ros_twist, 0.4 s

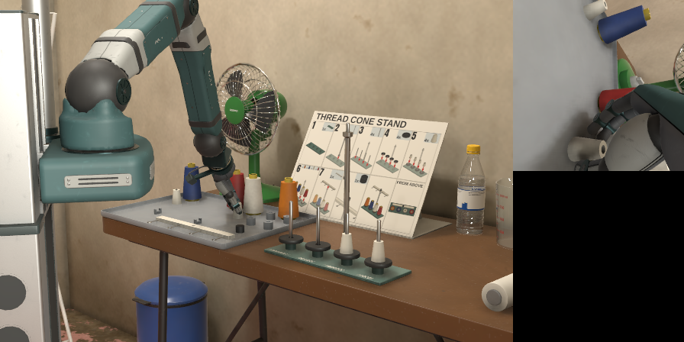R 384 511 773, 44 -1 -90, 2 100 0, 33, tips 15 23 125, 24 71 126, 6 71 125. Base. Camera 114 -1384 1233, 17 97 -19, 99 -17 0

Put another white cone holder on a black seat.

twist: {linear: {x: 0.000, y: 0.000, z: 0.000}, angular: {x: 0.00, y: 0.00, z: 0.00}}
gripper: {position: 0.021}
thumb: {thumb_x: -0.001, thumb_y: 0.014, thumb_z: 0.000}
index: {index_x: 0.000, index_y: -0.014, index_z: 0.000}
middle: {middle_x: 0.000, middle_y: -0.012, middle_z: -0.002}
cmd_vel: {linear: {x: 0.000, y: 0.000}, angular: {z: 0.000}}
